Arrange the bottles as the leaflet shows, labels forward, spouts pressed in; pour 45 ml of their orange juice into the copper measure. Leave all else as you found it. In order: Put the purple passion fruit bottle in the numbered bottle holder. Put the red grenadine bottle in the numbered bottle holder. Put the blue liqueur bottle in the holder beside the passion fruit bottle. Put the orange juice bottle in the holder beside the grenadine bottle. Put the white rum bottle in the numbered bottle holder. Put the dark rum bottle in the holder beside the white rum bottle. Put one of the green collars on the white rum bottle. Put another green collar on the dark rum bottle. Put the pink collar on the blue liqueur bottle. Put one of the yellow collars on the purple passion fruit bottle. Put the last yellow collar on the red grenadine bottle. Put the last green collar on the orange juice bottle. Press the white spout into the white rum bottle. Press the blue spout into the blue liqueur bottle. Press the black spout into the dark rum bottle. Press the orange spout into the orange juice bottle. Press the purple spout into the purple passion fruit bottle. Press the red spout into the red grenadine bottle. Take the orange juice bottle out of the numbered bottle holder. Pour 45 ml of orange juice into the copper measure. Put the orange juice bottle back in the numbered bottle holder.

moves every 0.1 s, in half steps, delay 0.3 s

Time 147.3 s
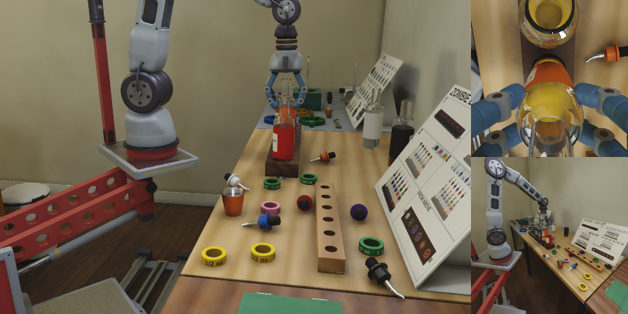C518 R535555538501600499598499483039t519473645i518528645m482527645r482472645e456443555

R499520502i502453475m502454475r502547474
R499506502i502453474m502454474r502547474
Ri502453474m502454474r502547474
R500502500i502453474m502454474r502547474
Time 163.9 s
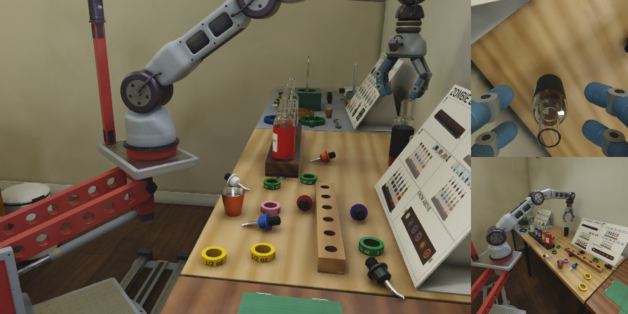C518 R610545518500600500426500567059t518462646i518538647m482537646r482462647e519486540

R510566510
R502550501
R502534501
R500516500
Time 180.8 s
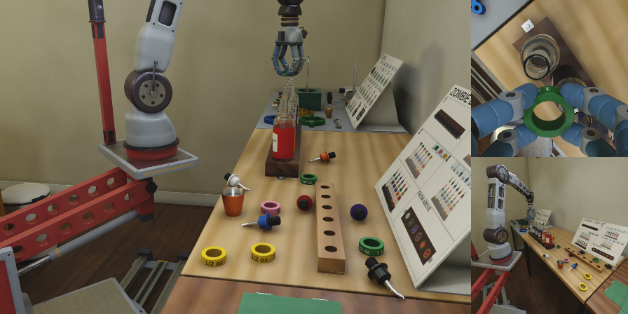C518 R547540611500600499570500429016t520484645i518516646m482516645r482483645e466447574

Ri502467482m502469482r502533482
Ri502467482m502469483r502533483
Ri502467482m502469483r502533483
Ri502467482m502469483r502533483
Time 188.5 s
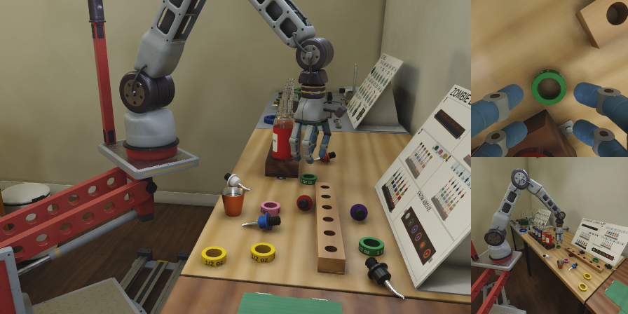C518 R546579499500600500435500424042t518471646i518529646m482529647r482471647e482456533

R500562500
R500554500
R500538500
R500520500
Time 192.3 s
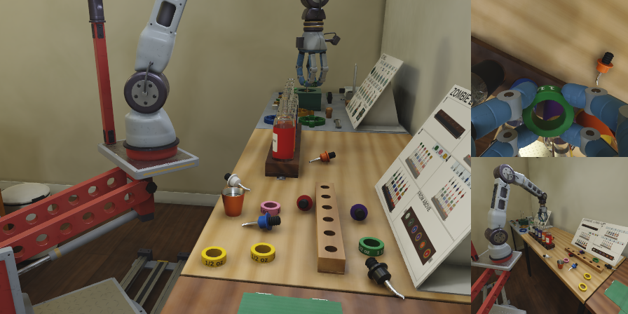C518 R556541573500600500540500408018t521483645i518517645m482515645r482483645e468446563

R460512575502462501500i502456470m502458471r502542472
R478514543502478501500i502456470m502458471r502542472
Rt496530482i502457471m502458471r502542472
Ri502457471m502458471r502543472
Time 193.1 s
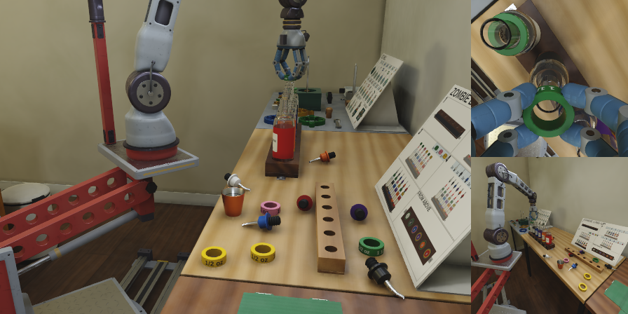C518 R546541595500600500571500429019t520483645i518517645m482515645r482483645e462445568

R515508506488500536500i503456470m503458471r503542472
R515512506488500541500i503457470m503458471r503542472
R509510504489500532500i503457470m503458471r503542472
R502508501494500518500i503456470m503458471r503542472
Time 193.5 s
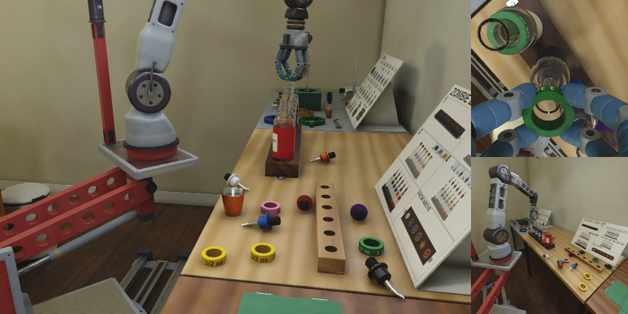C518 R547542595486599496570507429018t520483645i518517645m482515645r482483645e471448571

R492502497498500503500i503456470m503458471r503542472
R492502497501500496500i503456470m503458471r503542472
R492502497504500488500i503456470m503458471r503542472
R492504497507500478500i503456470m503458471r503542472
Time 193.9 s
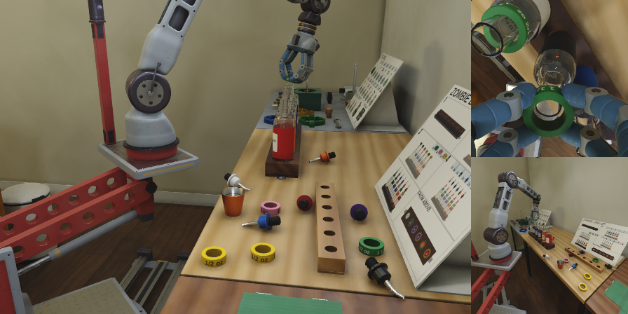C518 R547543596472596491569514429018t520483645i518517645m482515645r482483645e480452574

R492504497511500468500i503456470m503458471r503542472
R494506498513500462500i503456470m503458471r503542472
R496506499511500468500i503456470m503458471r503542472
R496502499506500482500i503456470m503458471r503542472
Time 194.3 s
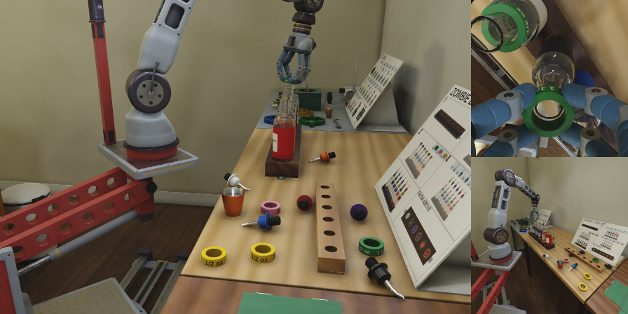C518 R546544595486599495570507429018t520483645i518517645m482515645r482483645e471448571

Ri503456470m503458471r504542472
Ri503456470m504458471r504542472
Ri504456470m504458471r504542472
R500502500i504456470m504458471r504542472
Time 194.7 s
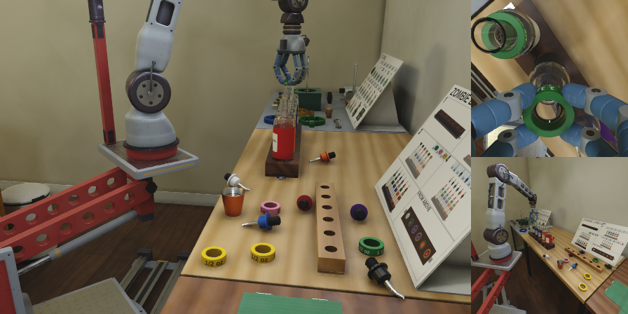C518 R546545595500600500571500429018t520483645i518517645m482515645r482483645e463445569

R500510500i504456470m504458471r504542472
R500520500i504456470m504458471r504542472
R502534501i504456470m504458471r504542472
R500542500i504456470m504458471r504542472
R500540500i504456470m504458471r504542472
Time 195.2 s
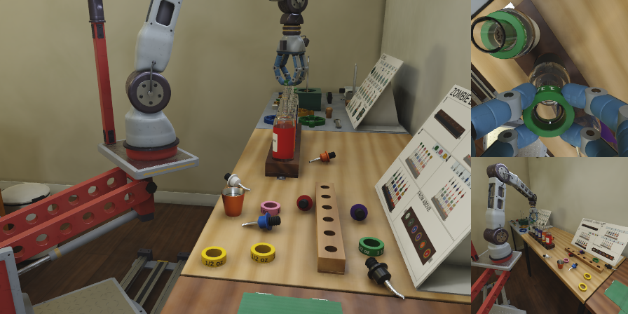C518 R546547595500600500571500429018t520483645i518517645m482515645r482483645e464445569

R500528500t497524488i503465480m503466481r503534482
R500514500t499509496i501487495m501487495r501513495
Rt500499500i500500501m500500501r500500501
Ri500501500m500501500r500499500
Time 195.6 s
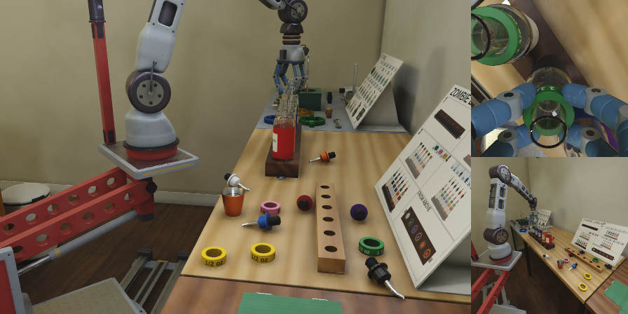C518 R546554595500600500571500429019t520483645i518517645m482515645r482483645e467446570

hold
Rt499500499i500500499m500500499r500500499
Rt499499499i500501499m500501499r500499499
hold
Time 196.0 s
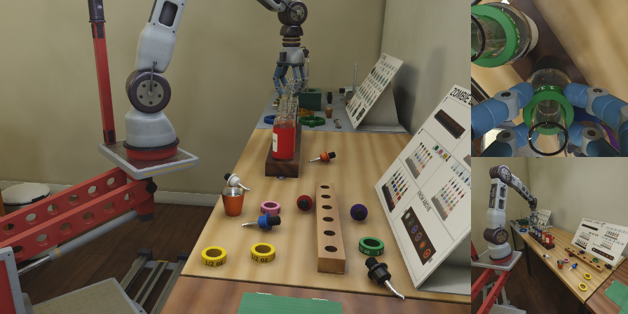C518 R546554595500600500571500429024t520481645i518520646m482518646r482481646e467446570

Rt500499500
hold
Ri500499500
hold
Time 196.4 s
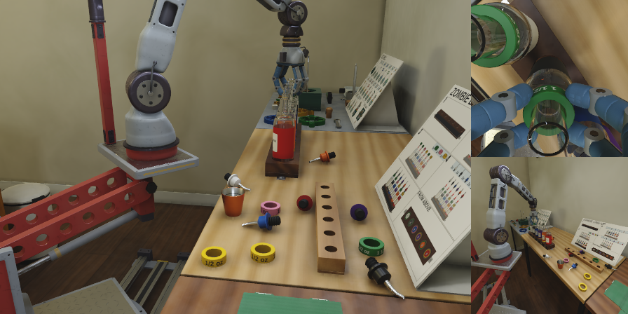C518 R546555595500600500571500429026t520479644i518521645m482519645r482480645e467446570

Rt500501500m500499500
Rr500501500
R500490500t500495501i500505501m500506501r500495501
R500468500t499491502i500508502m500511501r500491502
R498442493t499491502m500511501
R494418481t499497501m500506501
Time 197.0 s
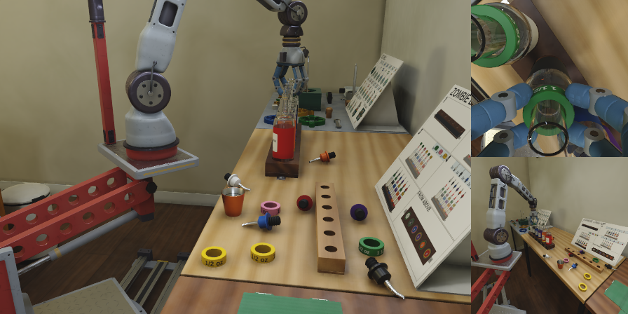C518 R546554595500600500571500429026t520479645i518521645m482519645r482479645e467446570

R487418453500502500500m500501500r500499500
R479440417
R470464392499504502500
R467474379497506500500
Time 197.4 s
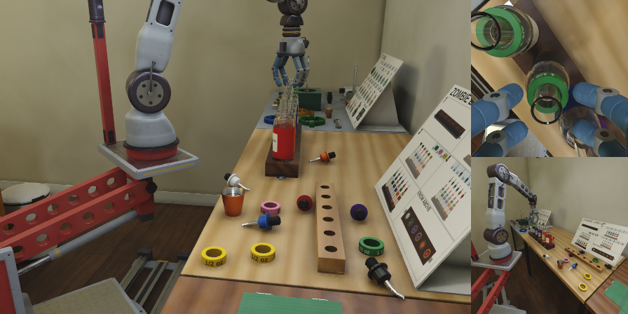C518 R545542593500600500571500429042t519471647i518529647m482530647r482471647e459444567

R464476377
R465478375500504500500
R466482376500504500500
R469488376497506500500
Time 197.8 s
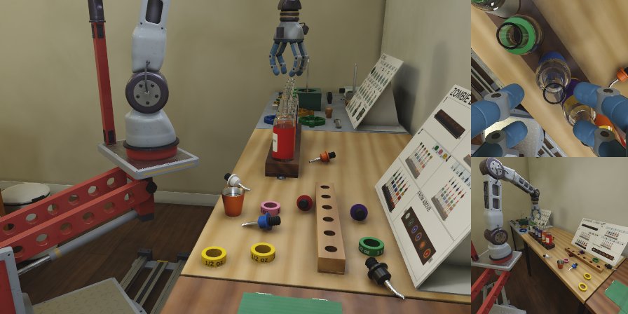C518 R539534571500600500568500427042t519471647i518529647m482529646r482471647e449441561

R469496376497506500500
R472504376499506502500
R475512375499506502500
R476522376497506500500
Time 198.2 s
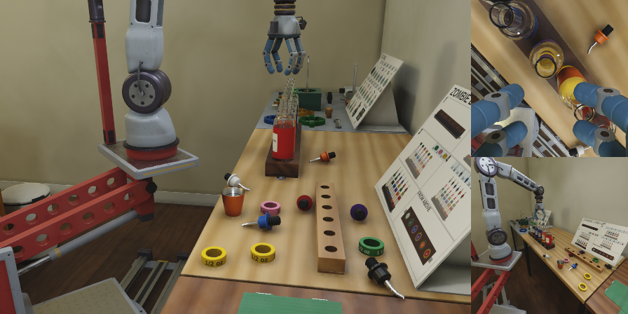C518 R533531546501600501566500425042t519471647i518529647m482529646r482471647e443441558

R478532377497506500500
R478542380497506500500
R480554384497506500500
R480564391497504500500
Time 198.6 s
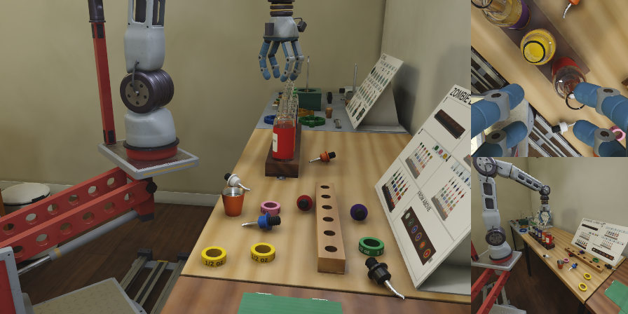C518 R527533522501600501563500422042t519471647i518529647m482529646r482471647e445441554

R483574394497504500500
R484578397
R485582398497502500500
R484582399499502502500
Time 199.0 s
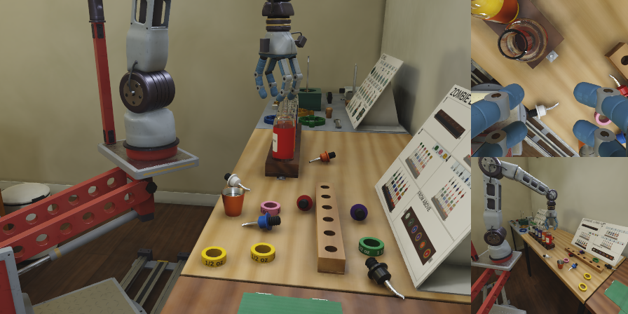C518 R524544499500600501560501420042t519471647i518529647m482529646r482471647e453443545

R484582399499504502500
R484582399
R485578405498502499500
R487570416498502499500
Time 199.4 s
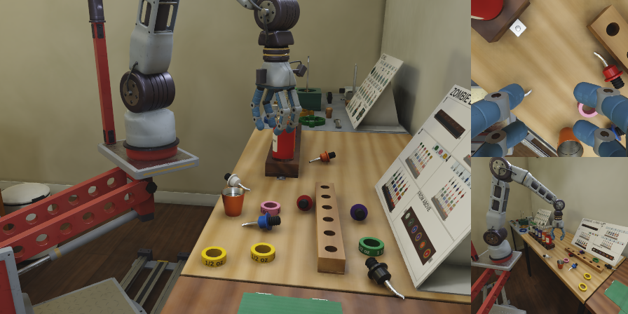C518 R520560478500600501558501419042t519471647i518529647m482529646r482471647e463449530

R490554433
R493538455497502500500
R496520475
hold
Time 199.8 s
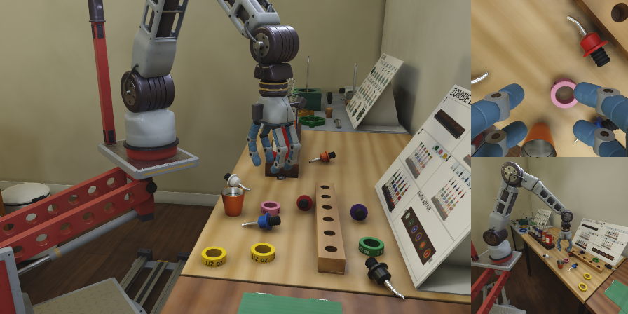C518 R518575460500600501557501418042t519471647i518529647m482529646r482471647e469456516

hold
hold
R502518501
R500538503
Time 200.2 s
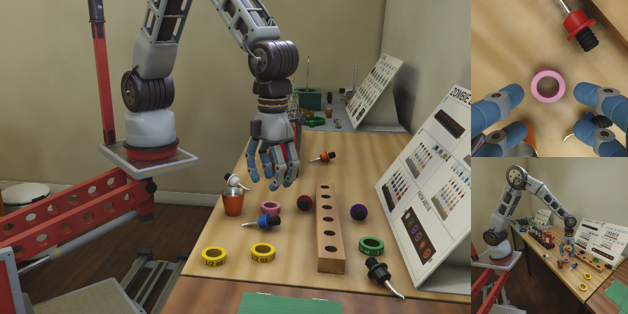C518 R517579456500600500556500417042t519471647i518529647m482529646r482471647e470458513

R500560503
R500564503
R500558503
R502540501
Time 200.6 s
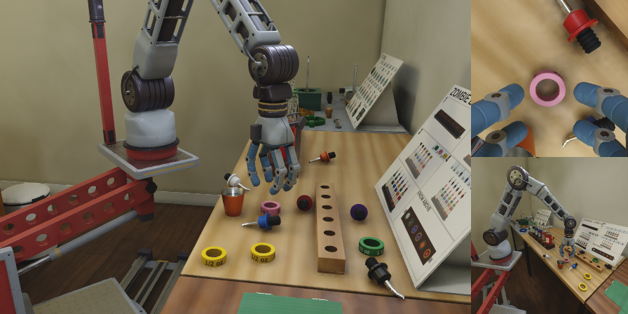C518 R517583456500600500556500417042t519471647i518529647m482529646r482471647e472460511

R500520500
R500508500
hold
Rt500502500i500497500r500502500
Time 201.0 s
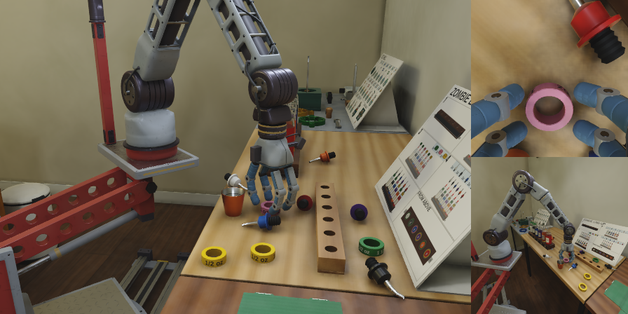C518 R517594456500600500556500417042t519471647i518529647m482529646r482471647e476464507

Rt500506500i500494500m500496501r500505500
Rt500509500i500491500m500492501r500508500
Rt500505500i500494500m500489500r500510500
Rt500505500i500494500m500494500r500505500
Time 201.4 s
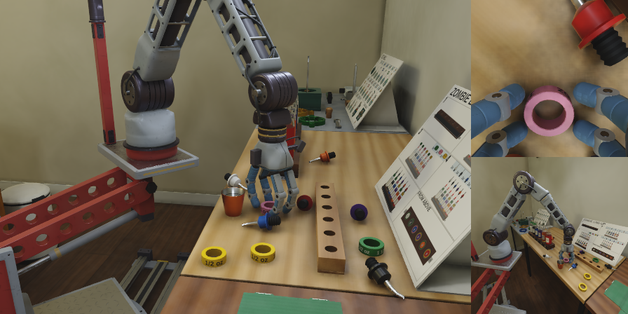C518 R517594456500600500556500417037t519474647i518526647m482528646r482473647e476464507

Rt500505500i500499500m500494500r500499500
Rt500513495i500480492m500481492r500519492
Rt500524488i500463481m500464481r500537481
Rt499522489i500468484m500469483r500532484
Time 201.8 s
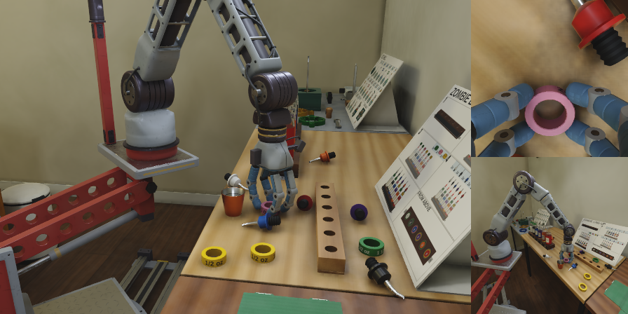C518 R517594456500600500556500417026t519480647i518522648m482521647r482478647e475464507

Rt498519491i500473487m500472487r500527488
Rm500474487r500526488
hold
Rt498518492i500474488m500474488
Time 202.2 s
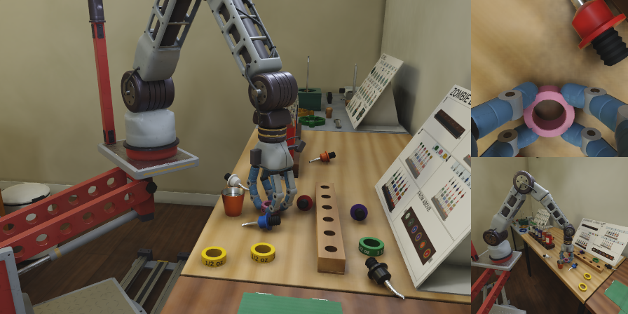C518 R517594456500600500556500417018t520484646i518517645m482516645r482483645e476464507

Rr500525488
R500480507
R496444519
R491418546500498500500t498517492m501475488r501525489
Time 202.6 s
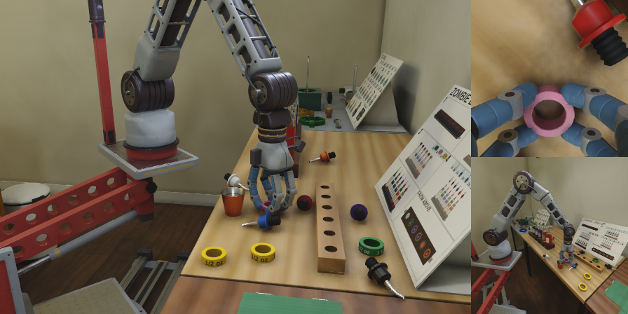C518 R517594456500600500556500417018t520484646i518517645m482516645r482483645e476464507

R485416575500496500500
R484424597500496500500
R479426603500496500500t498520490i501471486m501472486r501528486
R481426605502496501500t498523488i501467483m501468483r501532483
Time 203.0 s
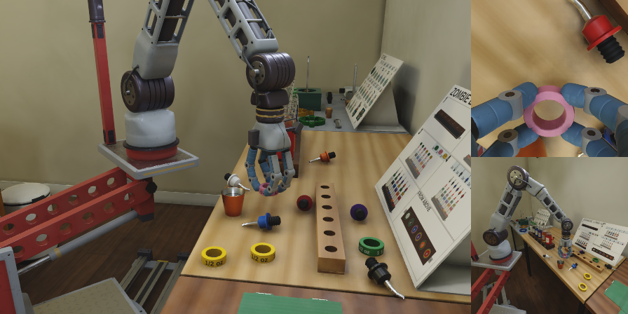C518 R515581465500600500557500418018t520483646i518517645m482516645r482483645e469455518

R483426604502496501500t498525486i501464479m501465479r501535480
R489430606503496500500i501464479m501465479r501535480
R493434609503494500500i501464479m501465479r501535480
R499438610t498526486i501463478m501464478r501536479
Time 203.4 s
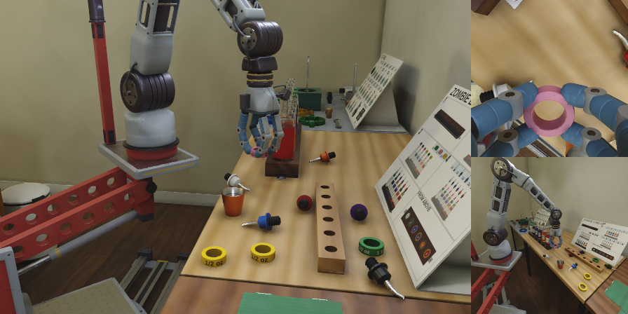C518 R511566486500600499559499420017t520484645i518517645m482516645r482483645e457445537

R507442612502494501500i501462478m501463478r501537479
R515444615i501462477m501463477r501537478
R521448617502494501500t497526486i501462478m501463478r501537479
R528454617503494500500i501462478m501463478r501537479
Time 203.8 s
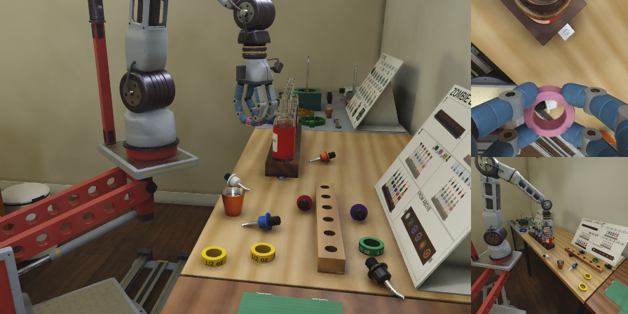C518 R511553508500600499562499422017t520484645i518517645m482516645r482483645e444441552

R534460616503494500500i501462478m501463478r501537479
R542466615503494500500i501462478m501463478r501536479
R549472613502494501500i501463478m501463478r502536479
R557478611i502463478m502464478r502536479
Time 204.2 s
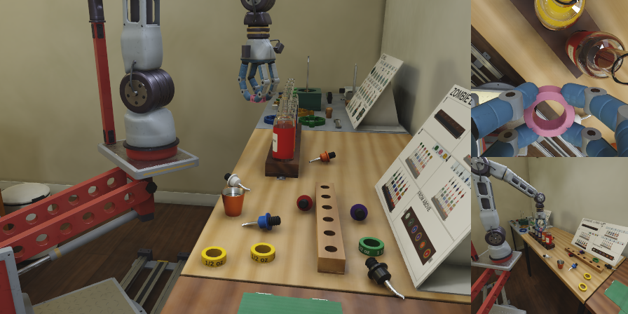C518 R515544531500600499565499424017t520484645i518517645m482516645r482483645e435440559

R566484610503496500500i502463478m502464478r502536479
R573490607503494500500i502463478m502464478r502536479
R578494607503494500500i502463478m502463478r502536479
R571504599503496500500i502463478m502463478r502536479
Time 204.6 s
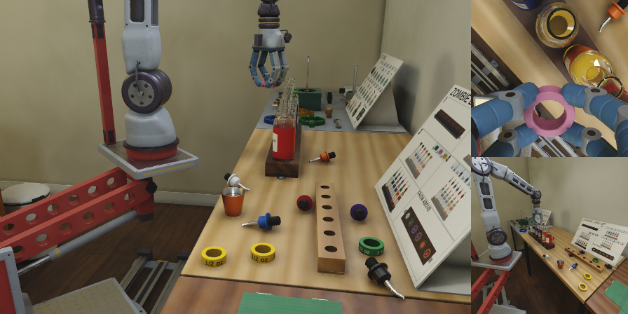C518 R526539553500600499568499426017t520484645i518517645m482516645r482483645e439440559

R562516585503496500500i502463478m502463478r502536479
R543520556i502463478m502463478r502536479
R523512527i502463478m502463478r502536479
R505502506501500498500t497523488i502466482m502467482r502533483
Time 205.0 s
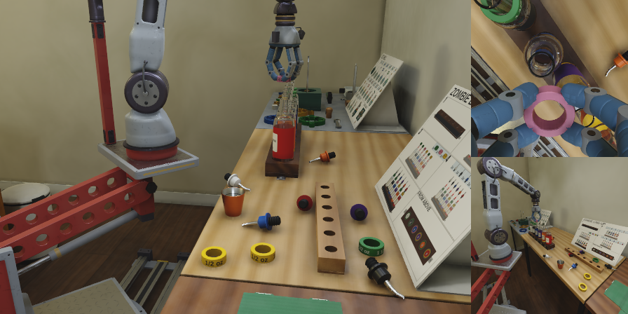C518 R539539573500600499570500429017t520484645i518517645m482516645r482483645e453442562

R502500501t497518492i502473488m502474488r502525489
Ri502473487m502474487r502525488
R503500500500500503500i503473487m503474487r503526488
R506502502498500516500i503473487m503474487r503525488
